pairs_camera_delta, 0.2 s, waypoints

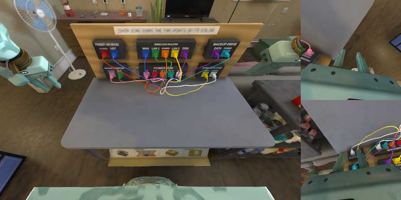R 378 -100 374, 0 24 97, -100 0 0, 34. L -399 -55 420, -7 46 89, -94 27 -21, 34. Base. Head 0 51. Camera 476, 0 -63 -78

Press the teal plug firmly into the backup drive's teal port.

done
